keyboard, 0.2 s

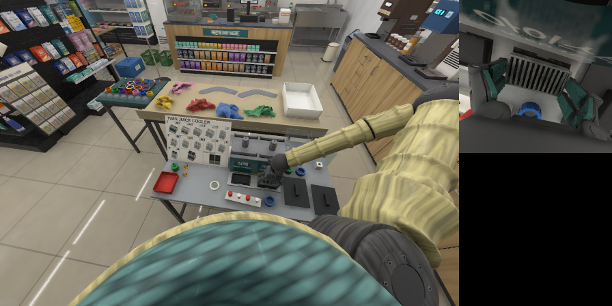R 226 799 441, -4 99 12, 99 6 -15, 99. Base. Head -21 50. Camera 851, 0 77 64, 100 0 0

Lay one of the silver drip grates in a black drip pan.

> d1 f3 s1 k2 l1 x11
